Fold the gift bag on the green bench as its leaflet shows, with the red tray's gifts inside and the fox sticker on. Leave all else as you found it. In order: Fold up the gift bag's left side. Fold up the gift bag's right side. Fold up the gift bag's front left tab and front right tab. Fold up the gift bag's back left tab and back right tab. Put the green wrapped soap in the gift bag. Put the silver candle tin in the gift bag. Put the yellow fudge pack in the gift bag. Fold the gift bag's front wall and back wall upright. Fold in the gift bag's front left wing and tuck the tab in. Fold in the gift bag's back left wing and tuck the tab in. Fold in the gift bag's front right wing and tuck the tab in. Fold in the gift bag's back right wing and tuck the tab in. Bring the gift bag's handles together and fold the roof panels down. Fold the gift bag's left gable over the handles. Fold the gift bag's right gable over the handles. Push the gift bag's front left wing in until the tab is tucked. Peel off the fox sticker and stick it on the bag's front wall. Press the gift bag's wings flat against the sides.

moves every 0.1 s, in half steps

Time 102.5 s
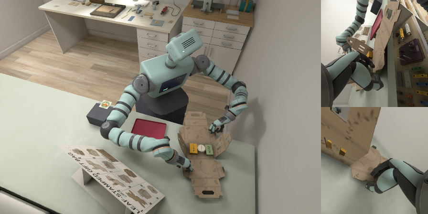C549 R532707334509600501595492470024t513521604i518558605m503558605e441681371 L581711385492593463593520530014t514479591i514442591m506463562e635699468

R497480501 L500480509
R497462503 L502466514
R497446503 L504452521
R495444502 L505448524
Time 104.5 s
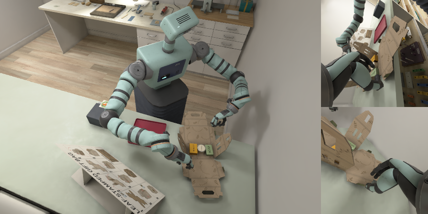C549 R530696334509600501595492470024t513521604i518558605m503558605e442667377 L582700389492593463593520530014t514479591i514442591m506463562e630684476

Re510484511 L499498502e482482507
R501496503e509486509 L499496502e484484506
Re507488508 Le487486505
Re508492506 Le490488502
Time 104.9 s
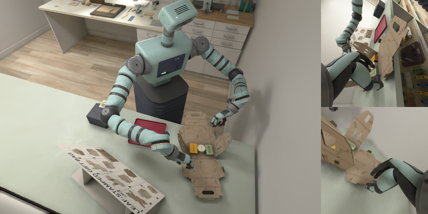C549 R531697334509600501595492470024t513521604i518558605m503558605e443663379 L582701389492593463593520530014t514479591i514442591m506463562e626680478

R499494502
hold
hold
hold
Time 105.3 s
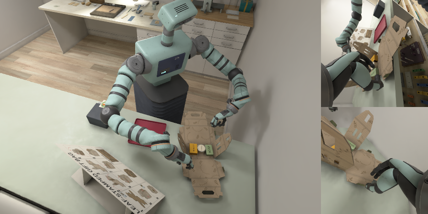C549 R531697334508600501595492470024t513521604i518558605m503558605e444663379 L582701389492593463593520530014t514479591i514442591m506463562e626679479

hold
R489476519509524491500t500498501i500501500m500502501
R478458534515548481500t500492501i500507500m500507501
R471452540516556479500t500490500i500510500m500509500 L498494504
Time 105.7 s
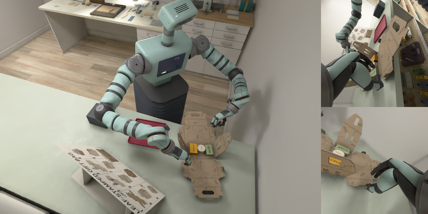C549 R528691339518598505584487448032t513517605i518561606m503562606e437660381 L582701389492593463593520530014t514479591i514442591m506463562e626679479

R471452540519556478500i500508500
R474454539521556479500
R477456538521556479500
R478456540519556478500
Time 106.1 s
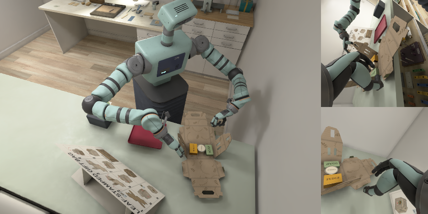C549 R523681347537593506551485415044t513511604i518567605m503567605e424652386 L582701389492593463593520530014t514479591i514442591m506463562e626679479

R476456540519556478500
R478460539518554480500
R486472536517548481500
R506504520511528490500
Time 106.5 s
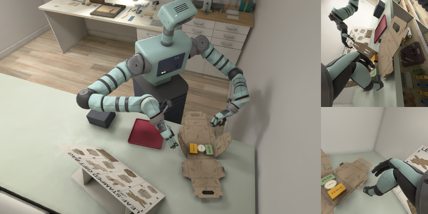C549 R519675354552586500515491401044t513511604i518567605m503567605e419646390 L582700389492593463593520530014t514479591i514442591m506463562e626679479

R528530506
R548518502500502504500
R560494503498500510500
R566482505496500514500
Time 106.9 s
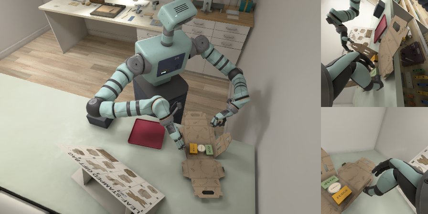C549 R530678354547588500513492401044t513511604i518567605m503567605e430653383 L582701389492593463593520530014t514479591i514442591m506463562e626679479

R566482505497500516500
R561488505498500514500
R546494505497500507500
R499494502499500497500
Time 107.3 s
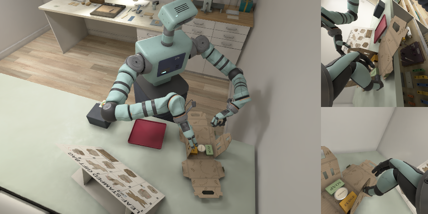C549 R541677355540592498514492401044t513511604i518567605m503567605e447654377 L583701389492593463593520530014t514479591i514442591m506463562e626679479

R452494500501500492500
R431494502501500487500
R431490502501500487500
R445474501501500492500
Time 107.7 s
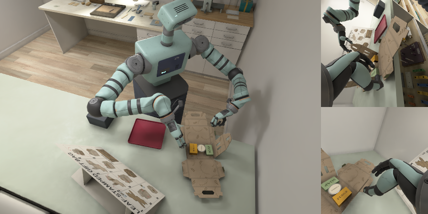C549 R527675355548588499513492401044t513511604i518567605m503567605e431652382 L582700389492593463593520530014t514479591i514442591m506463562e626679479

R462460501502500495500
R481470503
hold
hold
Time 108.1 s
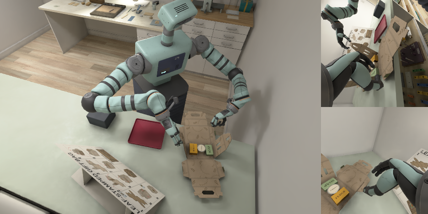C549 R524670355549587500513492401044t513511604i518567605m503567605e426647385 L582700389492593463593520530014t514479591i514442591m506463562e626679479

hold
R499496502
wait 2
R499494502
hold
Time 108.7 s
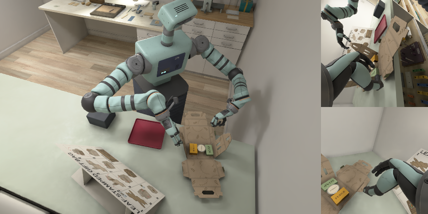C549 R524670354549587500513492401044t513511604i518567605m503567605e426647385 L582700389492593463593520530014t514479591i514442591m506463562e626679479

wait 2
Rt504502501i500503500m500501500
Rt524513499i501516498m500511502
Rt541533489i502535491m500532499
Rt541550474i503541484m501549489
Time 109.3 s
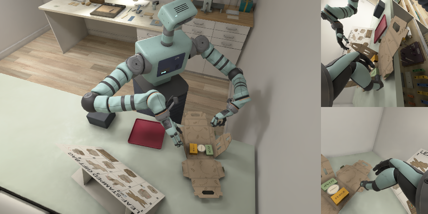C549 R524670354549587500513492401047t535522604i519584604m503580607e426647385 L582700389492593463593520530014t514479591i514442591m506463562e626679479

Rt519559463i504535479m501548480
Rt495550465
Rt485530480i501509491
Rt488511494i499500500m500502497
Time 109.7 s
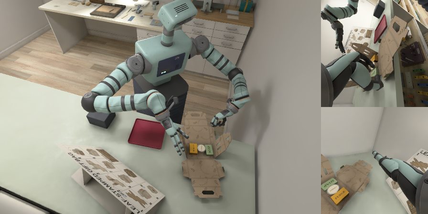C549 R524670354549587500513492401026t554584563i522618584m504627588e426647385 L582700389492593463593520530014t514479591i514442591m506463562e626679479

Rt495496505i494482515m499483511
Rt495483510i492452524m499439515
Rt487471510i494431518m501416488
Rt477463503i498438506m502431464
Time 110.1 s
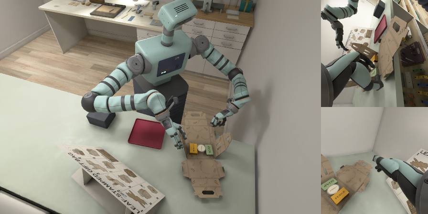C549 R524670354549587500513492401000t543572573i514576607m503569602e426647385 L582700389492593463593520530014t514479591i514442591m506463562e626679479

Rt476467496i500464498m502467464
hold
Rt490487498m501498494
Rt496496498m500500495
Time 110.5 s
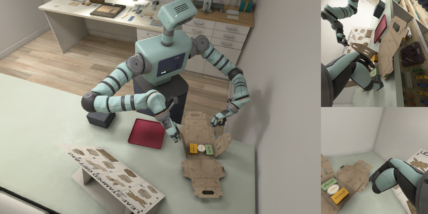C549 R524670354549587500513492401000t521539570i514542605m505536566e426647385 L582700389492593463593520530014t514479591i514442591m506463562e626679479

Rt498499499 Lt500501501i500498501m500500501
Rt499500498 Lt501510508i499486505m499497511
Lt500527512i500467505m498479529
Lt500542503i503457499m498445532
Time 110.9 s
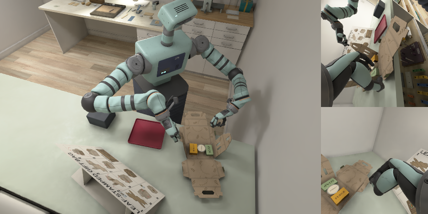C549 R524670354549587500513492401000t519537569i514540605m505537562e426647385 L582700389492593463593520530032t514489599i513428597m505460575e626679479

Rt499500499 Lt497542491i504463493m499433517
Lt498528487m500449502
Lt499513490i502491495
Lm500489495
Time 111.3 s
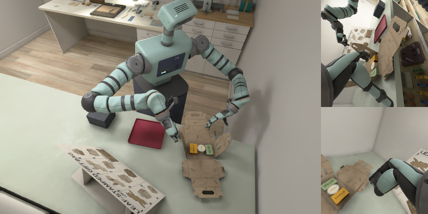C549 R524670354549587500513492401000t518537568i514540605m505537562e426647385 L582700389492593463593520530081t512529591i517391590m503395594e626679479

hold
R502514481500502496500 L489500519499492508500t500494506i500505505m500505505
R508546442501504487500 L470506548496478523500t500489510i500511509m500511509
R513566418502506481500 L463506569494470532500t500489509i500511509m500512509
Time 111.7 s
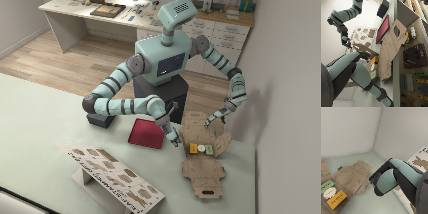C549 R525675348553585500511493401000t518537568i514540605m505537562e426651385 L579701394488591461589528537081t512526594i518395594m503396596e627683485

R511570411503508479500 L469498580493468534500t500492505i500513509m500513508
R512572409503510479500 L476494583493468536500t500495502i500513508m500513506
R512572409501510478500 L476494583494468537500t500496502i500515506m500513504e479550611
R512572409501510478500 L469494578494468537500t500495502i500515503m500512501e462554606
